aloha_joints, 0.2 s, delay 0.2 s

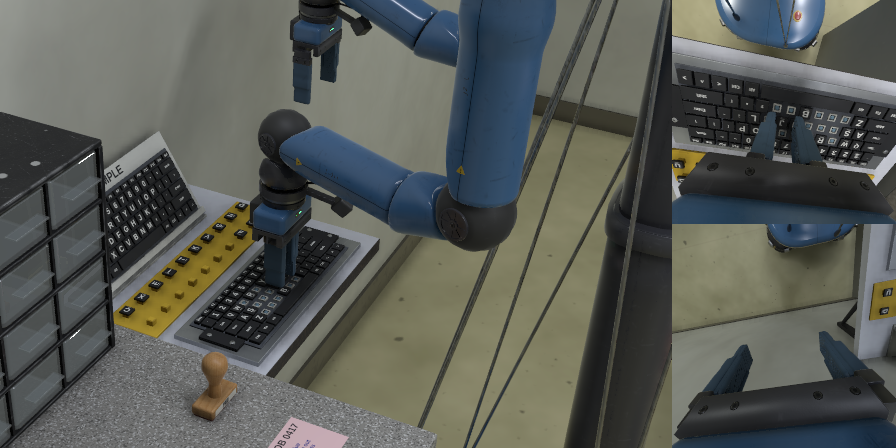R joints 6 14 97 0 -111 -6, 510 -260 146, 0 0 -100, 0 100 0, 94. L joints -17 -7 100 0 -93 17, 376 126 28, 0 0 -100, 0 100 0, 25. Torso joints 831. Base. Camera -233 1360 952, 33 -79 -52, -91 -42 5
[-0.296, -0.128, 1.754, -0.005, -1.624, 0.300, 0.26, 0.102, 0.243, 1.690, 0.000, -1.933, -0.102, 1.00, 0.831, 0.000, 0.000, 0.000]

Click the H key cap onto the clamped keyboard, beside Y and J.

[-0.317, -0.076, 1.744, -0.003, -1.666, 0.320, 0.26, 0.103, 0.244, 1.688, 0.000, -1.933, -0.103, 1.00, 0.831, 0.000, 0.000, 0.000]
